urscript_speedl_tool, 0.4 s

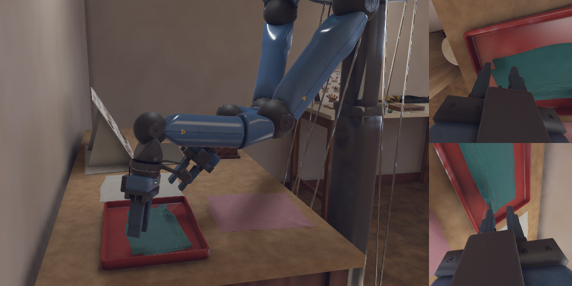R -96 367 1043, -63 76 -15, -74 -64 -18, 24. L -165 402 833, -13 98 -15, 14 16 98, 36. Base. Camera 460, 0 24 97, 100 -1 0

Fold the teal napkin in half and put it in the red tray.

speedl(in_tool([0.000, 0.000, 0.000, 0.00, 0.00, 0.00]), a=5) # right
rq_move(189) # right
speedl(in_tool([0.019, -0.002, 0.035, -0.23, -0.22, -0.60]), a=5) # left
rq_move(157) # left
set_base([0.000, 0.000, 0.000])
